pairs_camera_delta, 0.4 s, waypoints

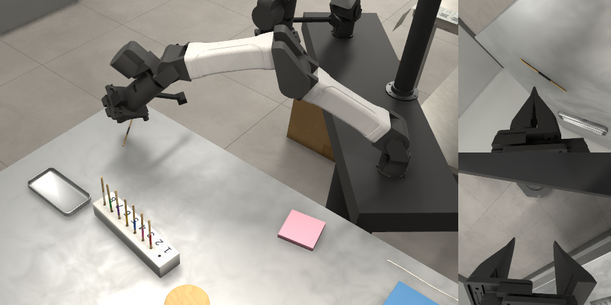R 157 -220 1394, -8 73 68, 9 68 -73, 75. L -257 -77 1322, -69 45 57, 38 89 -25, 0. Camera 885, 4 -73 -68

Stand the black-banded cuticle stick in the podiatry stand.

R: position x=+0 y=+0 z=+0 | L: position x=+1 y=+19 z=+9 rotation rx=-0.2 ry=+0.0 rz=-1.0
